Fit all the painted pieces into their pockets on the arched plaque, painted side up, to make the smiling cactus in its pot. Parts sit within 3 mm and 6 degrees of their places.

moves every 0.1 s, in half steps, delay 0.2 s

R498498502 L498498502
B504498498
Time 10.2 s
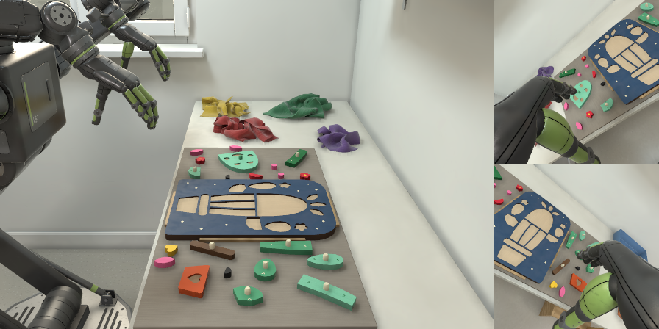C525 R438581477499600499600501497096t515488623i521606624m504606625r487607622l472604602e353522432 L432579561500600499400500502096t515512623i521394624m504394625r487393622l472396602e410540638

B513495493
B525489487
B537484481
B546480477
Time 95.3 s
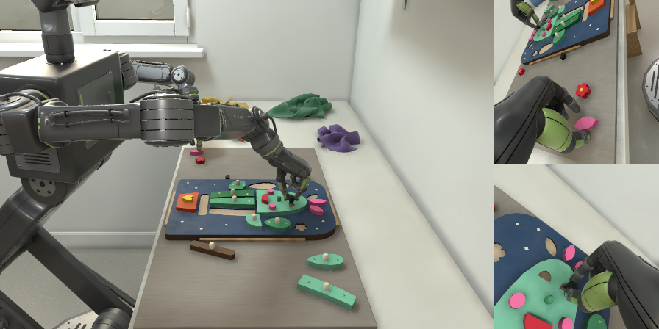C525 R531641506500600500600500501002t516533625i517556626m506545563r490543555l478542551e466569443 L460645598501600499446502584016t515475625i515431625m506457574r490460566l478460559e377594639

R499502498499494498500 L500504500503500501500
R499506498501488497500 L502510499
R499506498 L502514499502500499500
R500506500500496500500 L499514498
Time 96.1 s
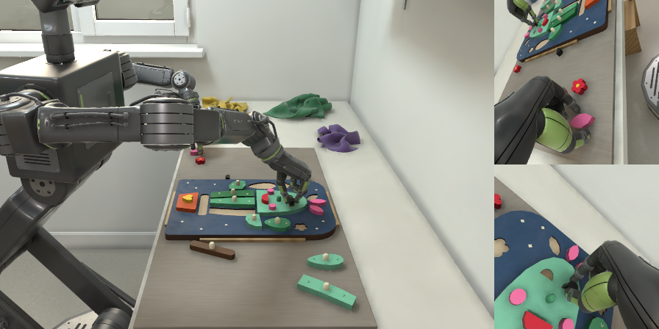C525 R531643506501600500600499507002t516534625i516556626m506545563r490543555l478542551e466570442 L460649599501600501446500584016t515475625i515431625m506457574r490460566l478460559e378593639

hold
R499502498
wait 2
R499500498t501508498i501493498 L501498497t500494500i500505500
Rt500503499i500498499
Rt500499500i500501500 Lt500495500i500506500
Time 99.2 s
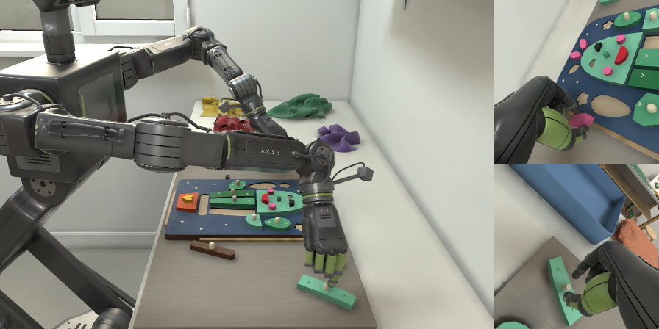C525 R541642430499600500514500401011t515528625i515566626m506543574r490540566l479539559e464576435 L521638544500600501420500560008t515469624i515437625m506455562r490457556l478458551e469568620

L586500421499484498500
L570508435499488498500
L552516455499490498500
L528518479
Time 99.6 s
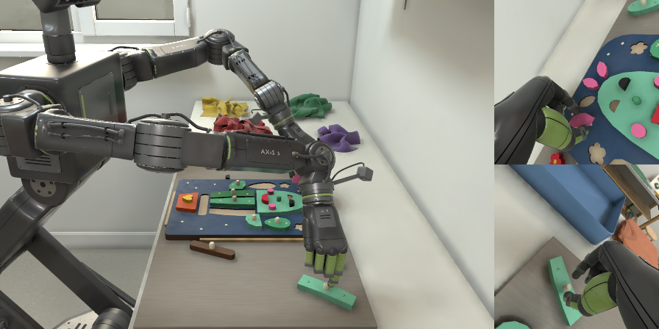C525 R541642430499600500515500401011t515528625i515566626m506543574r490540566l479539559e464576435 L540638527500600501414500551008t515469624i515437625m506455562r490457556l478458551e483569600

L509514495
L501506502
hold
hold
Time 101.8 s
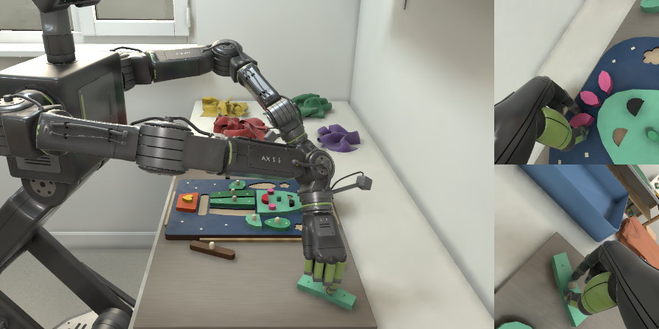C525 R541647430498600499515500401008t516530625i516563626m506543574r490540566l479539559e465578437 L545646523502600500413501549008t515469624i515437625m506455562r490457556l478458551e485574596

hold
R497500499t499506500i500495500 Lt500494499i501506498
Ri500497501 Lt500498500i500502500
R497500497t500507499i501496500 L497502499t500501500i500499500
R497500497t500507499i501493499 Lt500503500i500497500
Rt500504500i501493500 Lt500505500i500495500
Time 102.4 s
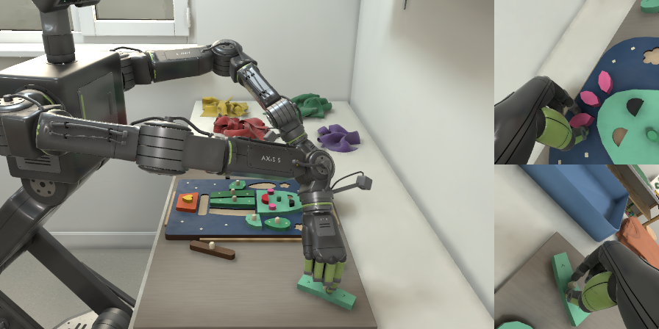C525 R541647430498600500515500401004t515533625i515561626m506543574r490540566l479539559e465579437 L545646523502600500413501549008t515469624i515437626m506455562r490457556l478458551e485574596

Rt500501500i500499500 L497494499t500510500i500491500m500501505r500502504l500502504
R497498499t501506498i501495498m500500499r500500499 L497482503t500511500i500490500m500501506r500501503l500501503
R497492499t501511496i501492496m500500497r500500497l500500498 L499464513502496499500t500506500i500494500m500500507r500502506l501502505e495476508
R496480500t501513496i502489496 L497456531502488499500t500501500i500499500m500500506r500501504l501500503
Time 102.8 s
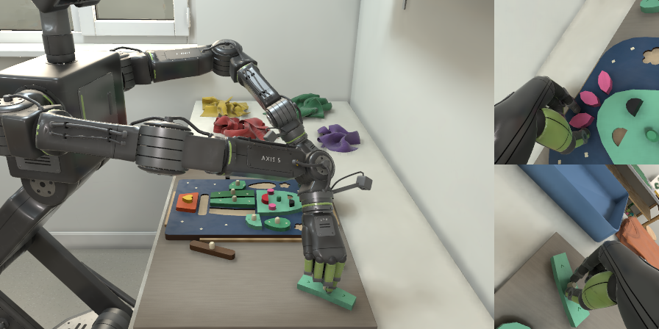C525 R541647430498600499515500401001t515535625i516559626m506543574r490540566l479539559e465578437 L545646523502600500413501549019t515477624i515430625m506456565r490458558l478459553e485574596

R493458505500492500500t501510497i502491497m500500497r500500497l501500497 L495464566500474500500t500498500i500502500m500500505r500500504l500500503
R488444513500480500500t501506498i501494498m500500497r500500497 L494482598500462500500r500500502l500500502
R478450527500460500500t500504498i500495498m500500497l501501498 L495496613500458500500m500500502r500500502
R470468539500442500500m500500497r500501498l500500498 L496506608500460500500r500500502l501500501e468500552
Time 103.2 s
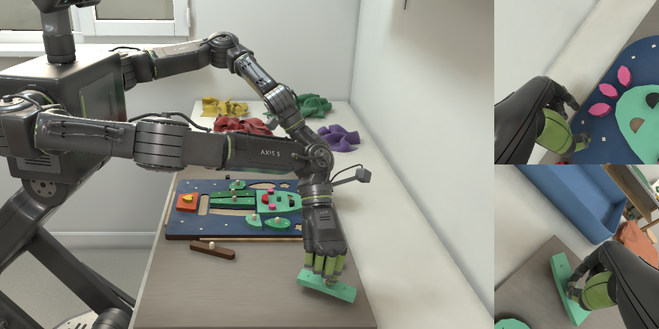C525 R540641430498600499519500402000t515537624i517559626m506544571r490540562l479540556e464576435 L545639534501600501407501536022t515479624i515427625m506456573r490459563l478460557e482569602

R467484544503434501500m500500497l500501498 L497518582500468500500r500500502l501500501
R466494545503432501500t501506499i501496499r500501499e465474447 L498524552500480500500
R466498545503432501500e467482452 L496524525501490502500r500501501l500501501
R466498545503432501500t501507498i501495498r500501499e469490456 L496516508
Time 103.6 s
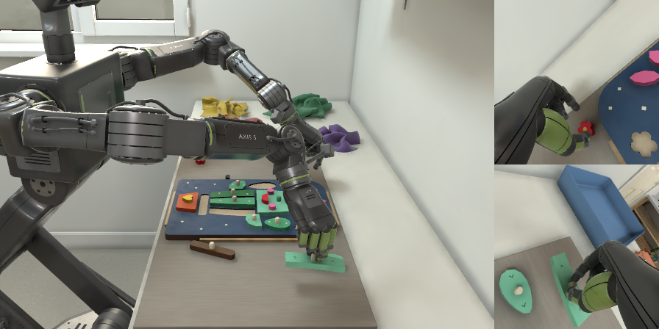C525 R534635440498600499559500419001t515535624i516558625m507544567r490541560l479540554e458567422 L544641554501600500400501510021t515479624i515427625m506456574r490459565l479460559e475570614

R467498544502432499500t501507498i501493498e467492459
R466500545502432499500t501508497i501491497m500501498r499501498l500500499e469496463
R466498545503432501500t501507498i501493498e473500467 L499496498
R467498544503432501500t501506498i500494498e474502469
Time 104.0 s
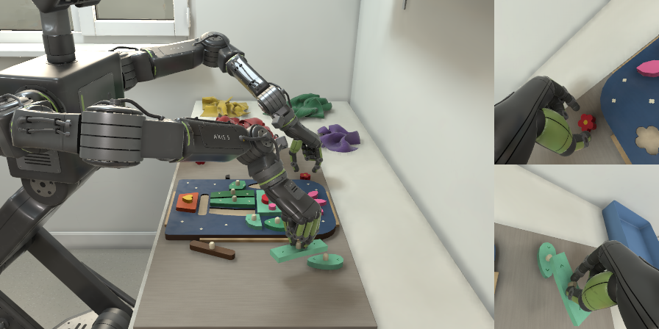C525 R527635450499600499591501459000t515536624i516559625m507544566r490542559l479541553e450563412 L544645556500600501400500507021t515479624i515427625m506456574r490460566l478461559e474572615

R468498546503432501500t501507498i501493498e478504474
R466498547503432501500t501506498i501494498e482502481
R466498545502432499500t501505499i501495499m500500501e489502489
R466498545502432499500t501506498i501493498
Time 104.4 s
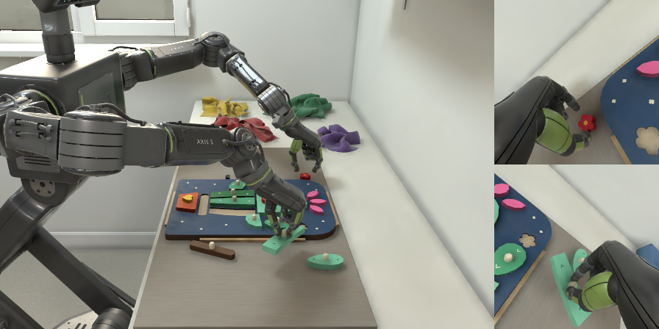C525 R521635460499600499599501510000t515536624i516559625m507545565r490542558l478541553e445563406 L544645556500600501400500507021t515479624i515427625m506456574r490460566l478461559e474571615

R467498544503430501500t501508498i501492498
R468498546503430501500t501509497i501491497m500500499r500501499l500501499
R468498546502430499500t501510497i501490497m500500498
R466498547500430500500t501509497i501491497r500501499
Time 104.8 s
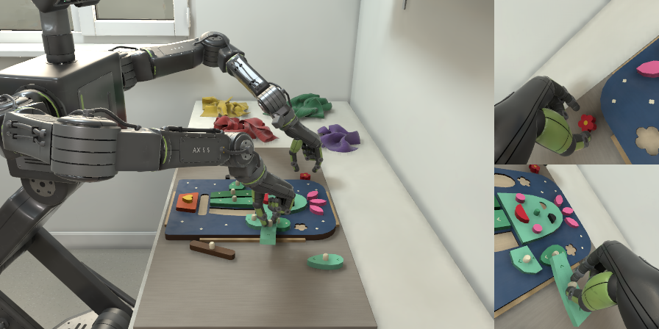C525 R513635471499600500577501563000t515536624i516558625m507545565r490542558l478541552e443566404 L544645556500600501400500507021t515479624i515427625m506456574r490460566l478461559e475571615

R466498545500430500500t501505498i501495498
R464498546502430499500t501505499m500500501r500499500l501499500
R466498545502430499500i501496499m500500502r500499501l501499501e528526530
R467496544501432497500r500499502
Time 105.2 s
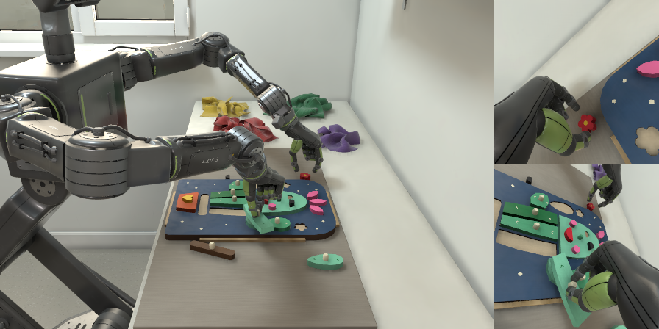C525 R507635480499600500541501591001t515536624i516558625m507545564r490543557l478542552e446572406 L544645556500600501400500507021t515479624i515427625m506456574r490460566l478461559e475571615

R468496546501432497500l500500501
R467498544500430500500i500494498m500499501l500500501
R467500544500430500500e539512558
R467500544500434500500
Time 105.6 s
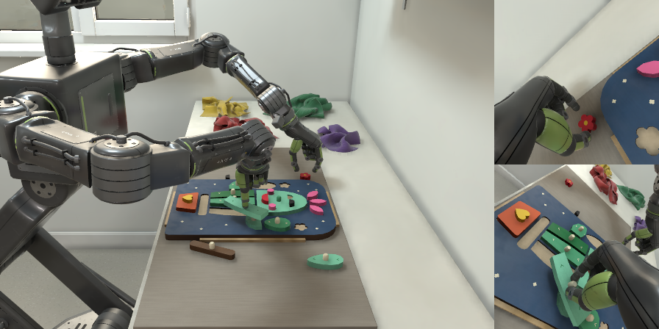C525 R500635491500600500491500600001t515536624i516559626m507545566r490542559l478541553e452578413 L544645556501600501400500507021t515479624i515427625m506456574r490460566l478461559e474572615

R472506538499442498500
R477512530499452498500
R485514516500472500500
R493512505500490500500
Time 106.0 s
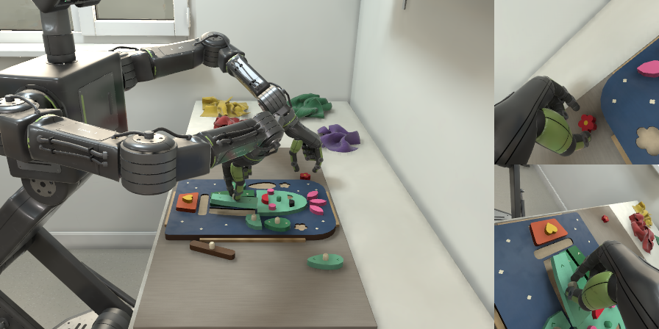C525 R494636500501600500446500584000t515536624i516559625m507544566r490542559l478541553e460580425 L544645557500600501400500507021t515479624i515427625m506456574r490460566l478461559e474572615

R497506499
hold
hold
R497498499
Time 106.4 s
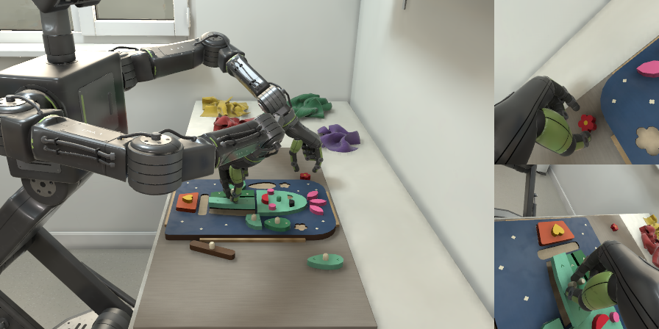C525 R493639502501600500439500579000t515536624i516559625m507544566r490542559l478541553e462583429 L544645556500600501400500507021t515479624i515427625m506456574r490460566l478461559e475572615

R497500499
R499504496500502500500 L497504499
R499510496498504501500 L497510499
R499514498 L497514499
R497514499 L497514499
R497512499500500500500 L497512499
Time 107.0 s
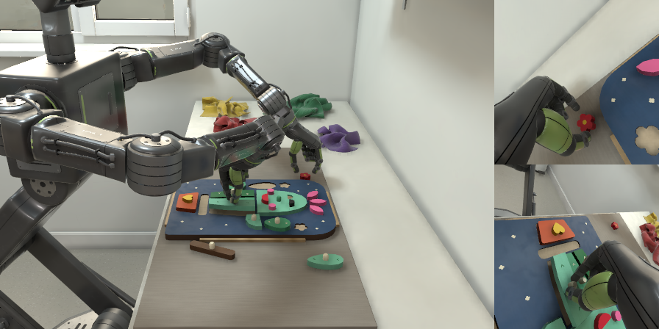C525 R493641501500600499441501581000t515536624i516559625m507544566r490542559l478541553e462584429 L544647556500600501400500507021t515479624i515427625m506456574r490460566l478461559e475573614

R499508498 L499510498
R499504498
R497504499
hold
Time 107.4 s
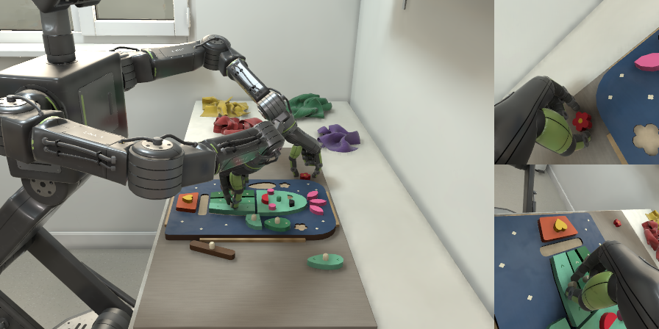C525 R493644502500600499441501581000t515536625i516559625m507544566r490542559l478541553e462585430 L544650556500600501400500507021t515479624i515427625m506456574r490460566l478461559e475574614

hold
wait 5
R497500499t500503499i500498499 L497496497t500496500i500504500
Rt500501500i500500501 L495496498
Rt500498500i500502500 Lt500496500i500505500
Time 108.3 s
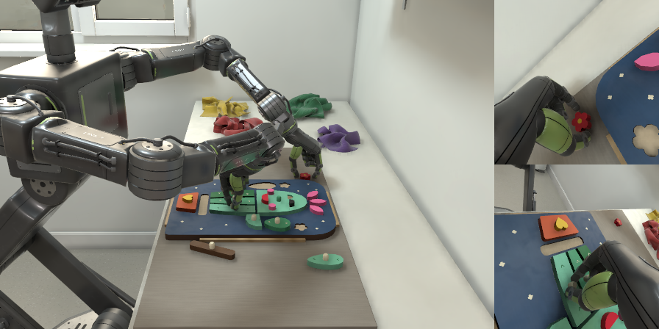C525 R493644502500600499441501581000t515536625i516559625m507544566r490542559l478541553e462585430 L544650556500600501400500507021t515478624i515428625m506456574r490460566l478461559e475574614

Rt500496500i499505500 Lt500496500i500505500
R497494499t500493500i499507500m500500502r500500502l500500501 Li500505500
R495484493500502500500t500492500i499508500m500499503r500500503l500499504e497488493 Lt500499500i500502500
R490472474500514500500t500496500i500504500m500498504r500501503e484476463 Lt500494498i500506498m500500498r500500498l501500499
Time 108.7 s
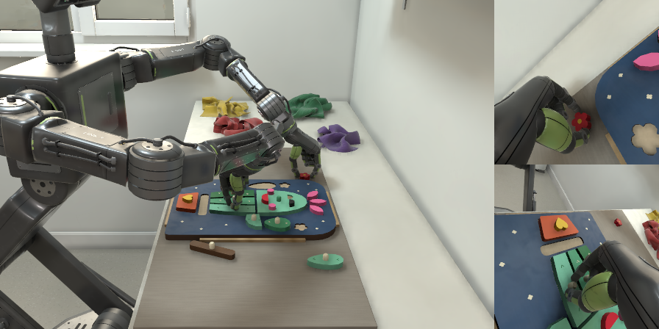C525 R493644502500600499441501581004t515533625i515561625m507544566r490542559l478541553e462585430 L544649556500600501400500507015t515474624i515432626m506456574r490460566l478461559e475574614

R485470448500530500500i500501500m500499504r500500502l501499503 Lt501492498i501508498m500500497r500500497l501499497
R476480419502546499500t500501500i500499500r500500502l501499503 L497490499i501507498m500500497r500500497
R471490400501558497500m499500502l501500501 L497480497t500491498i501508498m500500497r500500497l501500497
R468496392501562497500m499501502r500500502l500500501e402484387 L494466496500498500500m500500497r500500497l501500498
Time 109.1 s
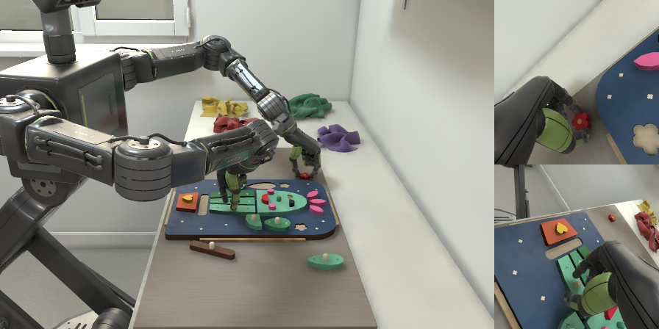C525 R490639491500600499459501591012t515528625i515567625m507542572r490542563l479539558e454581415 L544649557500600501400500507013t515474624i515434625m506456571r490460563l479460557e475574614

R470500396502560499500i500499500r500499501e398484404 L491454493500496500500m500500497r500500497l500500498
R473504410502552499500r500499501 L477452479500490500500
R478510429500542500500m500501501r500499501 L461460459500482500500m500500497r500499497l500500498
R487514460500524500500 L445480439502476499500e524482461
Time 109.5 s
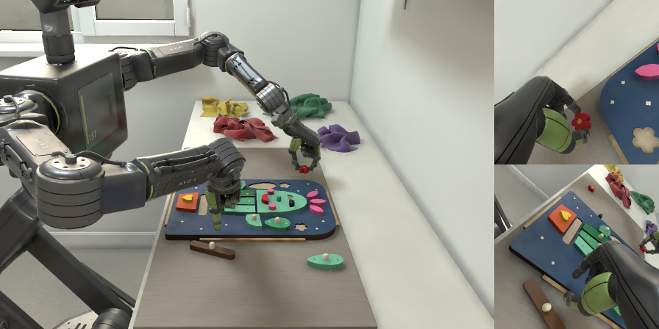C525 R485639471501600500498500600011t515528625i515566625m506543573r490541565l478539559e438579398 L543642555501600501400500505013t515473624i515434625m506456568r490460560l479460554e474571615

R496512484500510500500r500499501 L438498431502472499500t501491498m500500497r500499497l500499498e532488448
R500506496 L452516445500478500500
L468524467500486500500m500499498r500499498l500499499
L484522487500492500500
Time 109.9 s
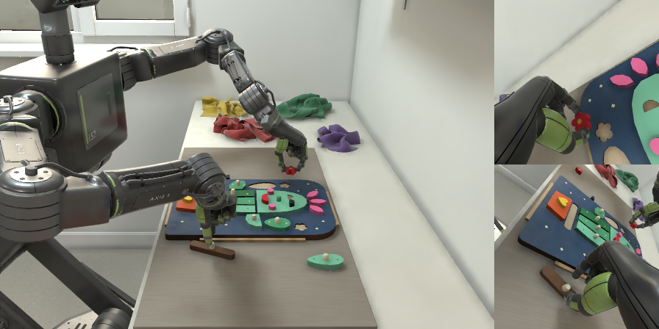C525 R483642463501600500514500599011t515528625i515566625m506543574r490540566l478539559e426580390 L531640541501600501401501485013t515473624i515434625m507456564r490459557l478459552e480568605

R497498503 L493514498
R496498501 L496506501r499498499l500499499
L498502501
hold
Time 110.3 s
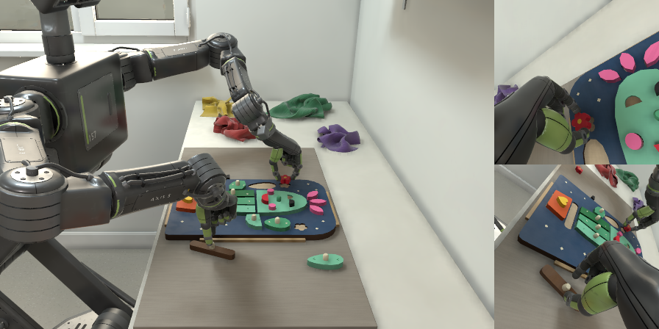C525 R483642463501600500514500599011t515528625i515566625m506543574r490540566l478539559e426580390 L528643539501600501402501482014t515473624i515434625m506455563r490458556l478459551e481570603

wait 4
L499498503
hold
hold
hold
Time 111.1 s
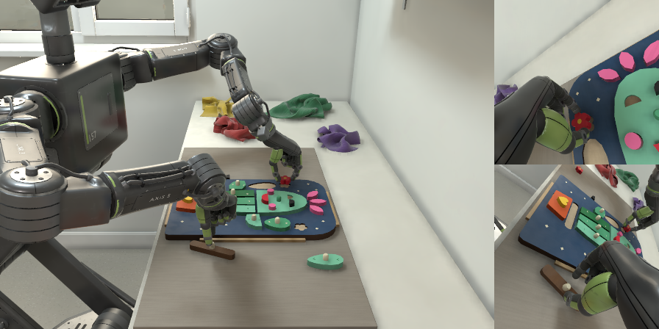C525 R483642463501600500514500599011t515528625i515566625m506543574r490540566l478539559e426580390 L529643539501600501402501482014t515473624i515434625m506455563r489457555l478458551e481571603

R500504500t500504499i500497499 L498500501498504501500
R500510500t501508498i501493498m500500498r500501498l501500498 L496504501498506501500
R499516503t500503500i500498500m500500501r500501500l501500500 L496506501
R499518503t500504499i500496499m500500499r500500499l500500499 L498504501500502500500
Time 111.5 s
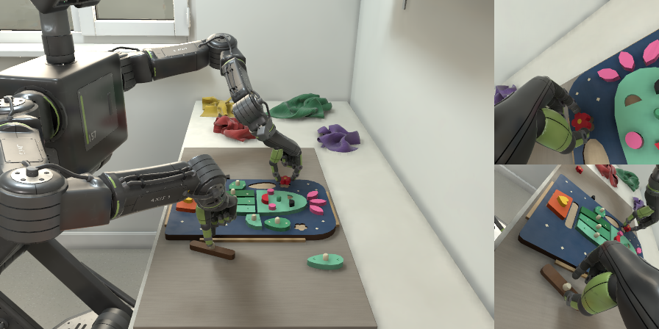C525 R483643463501600500514500599008t515530624i515564625m506543574r490540566l478539559e426580390 L529644539500600500401500483014t515473624i515434625m506455563r489457555l478458551e481571603

R498516501t500505499i500495499m500500497r500500497l500500497 L500504500
R499510498t500496501i500502501m500500501r500500501l500500501 L497504499
R500504500m500500502r500500502 L497504499
R498502501i499505501l500500502 L498504501
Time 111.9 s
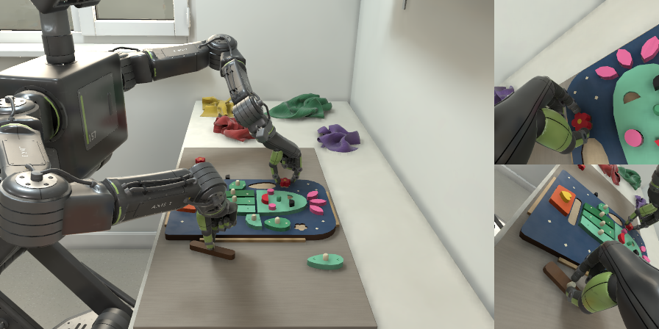C525 R483646463501600500514500599002t515535623i516560624m506543572r490540564l479539557e427582391 L529646539500600500401500485014t515473624i515434625m506455563r489457555l478458551e481572604

Ri499502500l500500501
hold
hold
Rt500507500i501495500 L498500501t501494499i501506499
R499498498 Lt500498500i500502500
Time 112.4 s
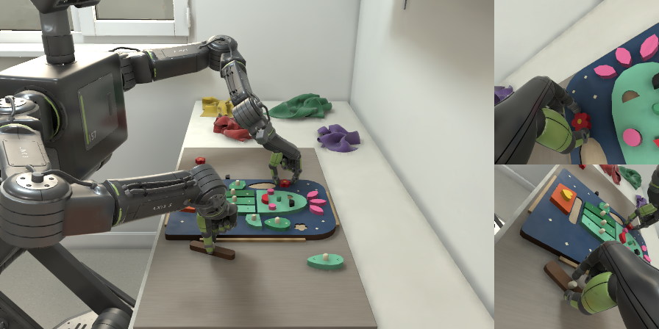C525 R483647463501600500514500599009t515530625i515564625m506543574r490540566l478539559e427582391 L529646539500600500401500485014t515473624i515434625m506455563r489457555l478458551e481572604

Rt500507499i501495500 Lt500501500i500499500
Rt500506499i500495500 Lt500503500i500496500
Rt500503499i500497499 L498492501t500504500i500494500
R498496501t501507498i501493498m500500498r500500498l501500499 L496480501500502500500
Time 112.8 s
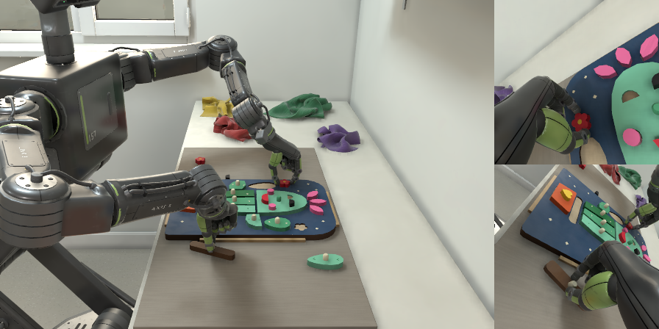C525 R483647463501600500514500599001t515536625i516560626m506543574r490540566l478539560e427582391 L528646539500600500401500485016t515475624i515433625m507455563r489457555l478458551e481572604

R498488501t501510496i502490496m500500497r500500497l501500497 L485464510500510500500m500501503r500501502l500501501
R497478503m500500497r500500497 L467456525500520500500t500502500i500498500m500501506r501504504l501503503e470474550
R496462508500504500500t500511497i501489497m500500497r500500497l501500497 L438468547499540498500m500500506r500501505l500501504e443482581
R496450517498510501500t501511497i501490497m500500497r500500497e500472500 L413486565500558500500m500500506r500501503l501501503e412500612
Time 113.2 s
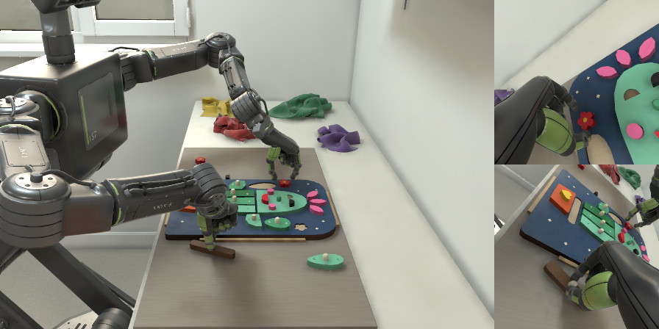C525 R483645463501600500514500599000t515537624i516559625m506544571r490540563l479539557e427581391 L525640541500600500400500493022t515479624i515427625m507456566r490459557l478460552e478569609

R489456540498528501500m500500497r500500497l500500498e504466505 L404498570500562500500m500500505r500499505l501501505e393516615
R488466564498544501500t501511496i502489496m500500497r500500497l500500498 L409496566500560500500
R484482572500550500500m500500497l500500498 L415500559501556502500m500500502l501500504
R486492571500552500500t501512496m500500497r500501497l500501498 L422500555501552502500r500500502
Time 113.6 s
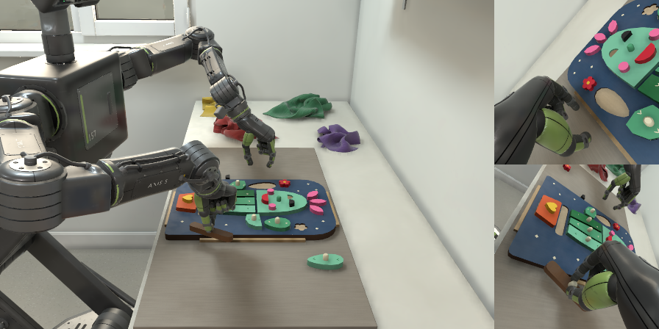C525 R481636471500600499533501594000t515537624i516559626m506544568r490540560l479539554e428574391 L506638555501600500407501536023t515480624i515426625m507456573r490459563l479461558e456571633

R485498570500550500500m500500497l500501498e545506528 L423500552501550502500l500500501
R486500571502552499500e551540534 L420498554501554502500r500501501
R485498574502556499500m500501498r499501499l500501499e564560551 L416498555500556500500e373544526
R486496578501558497500e579554573 L413500558500558500500r500501501e373532515
